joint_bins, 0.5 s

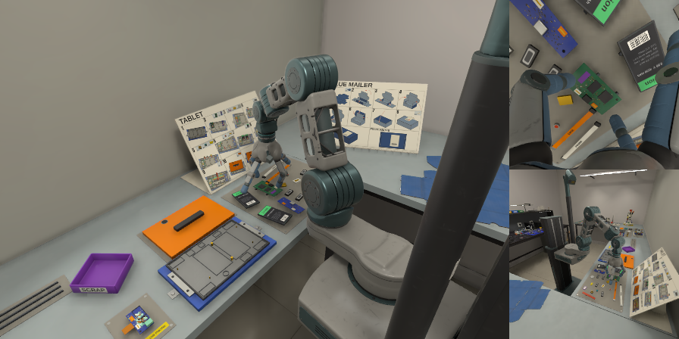R joints 0 15 17 112 0 50 -24, 570 -90 872, 0 0 -100, 99 16 0, 82, tips 0 -51 158, 124 0 138, 0 51 158, -124 0 138. Torso joints 538. Base. Camera -138 514 1473, 68 -52 -52, -63 -78 -4

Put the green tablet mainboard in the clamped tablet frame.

127 128 136 133 128 115 129 132 128 128 128 128 128 128 128 128 128 128 128 128 128 128 128 128
